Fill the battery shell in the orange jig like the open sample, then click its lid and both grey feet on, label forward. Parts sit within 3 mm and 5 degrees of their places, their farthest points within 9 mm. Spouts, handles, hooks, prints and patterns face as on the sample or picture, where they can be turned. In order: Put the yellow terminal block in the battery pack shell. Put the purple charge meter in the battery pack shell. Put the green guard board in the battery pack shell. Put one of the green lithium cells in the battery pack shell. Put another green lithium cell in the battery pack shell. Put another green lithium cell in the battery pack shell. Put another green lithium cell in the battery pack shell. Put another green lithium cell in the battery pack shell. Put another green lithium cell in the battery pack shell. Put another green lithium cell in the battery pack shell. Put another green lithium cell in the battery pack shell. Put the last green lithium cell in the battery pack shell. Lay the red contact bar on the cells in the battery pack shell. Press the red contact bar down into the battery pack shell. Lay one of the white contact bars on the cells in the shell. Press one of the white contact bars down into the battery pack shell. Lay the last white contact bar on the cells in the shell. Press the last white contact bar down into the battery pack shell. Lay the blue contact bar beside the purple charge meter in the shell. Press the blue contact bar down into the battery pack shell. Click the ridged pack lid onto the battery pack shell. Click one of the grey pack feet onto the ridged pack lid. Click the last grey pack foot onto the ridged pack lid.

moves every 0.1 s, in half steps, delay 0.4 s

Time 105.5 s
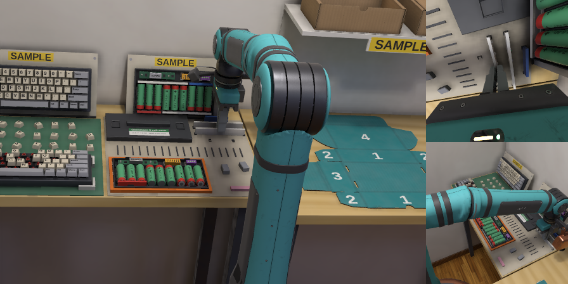C531 R531726644500600500484500599004

R501466497
R497456491
R490450476
R481450449
R472458423
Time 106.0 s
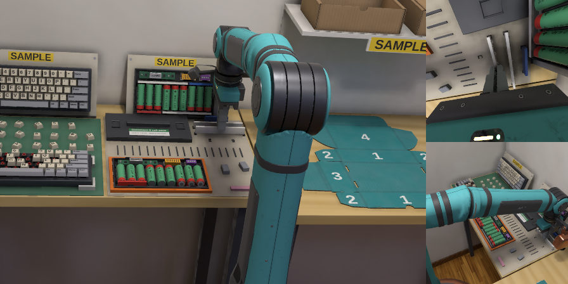C531 R531724644500600500484500599004

R464470404
R459482394
R457492390
R459496387
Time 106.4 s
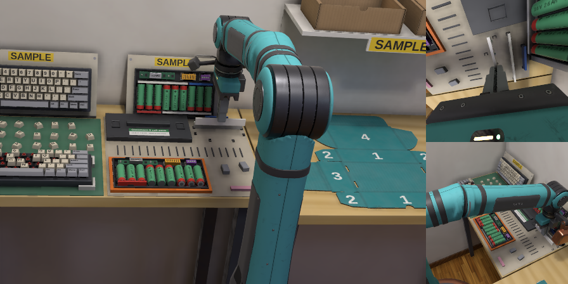C531 R530717641500600500484500599004

R459498387
R457498388
R457498388
R459500387
